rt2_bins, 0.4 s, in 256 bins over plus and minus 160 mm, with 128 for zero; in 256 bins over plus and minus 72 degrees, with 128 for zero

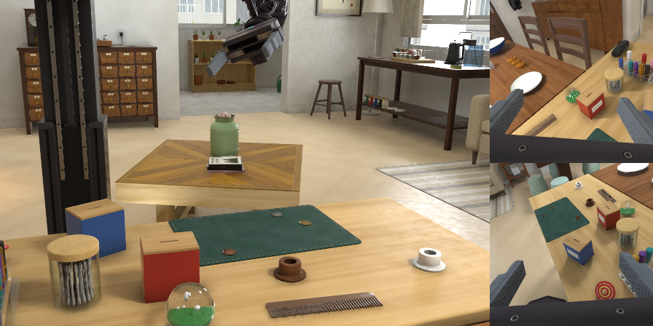R 361 -157 299, 9 90 -44, 97 -17 -16, 110. L 334 373 345, 83 -44 -33, -54 -77 -34, 110. Base. Camera 1317 219 419, -95 16 -26, 16 99 1

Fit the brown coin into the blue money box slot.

0 129 126 127 128 128 128 0 129 126 128 128 128 128 0 128 128 128
